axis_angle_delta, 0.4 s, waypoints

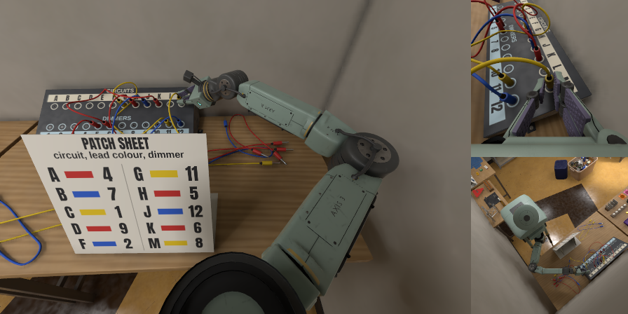R 849 169 972, 50 74 -45, 85 -34 40, 15. Base. Head -2 47. Camera 235 -3 1311, 68 -2 -73, -3 -100 0

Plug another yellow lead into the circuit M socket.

rotation: -0.69 0.63 -0.37 0.8; gripper: 3.0
base: -0.1 0.0 0.0
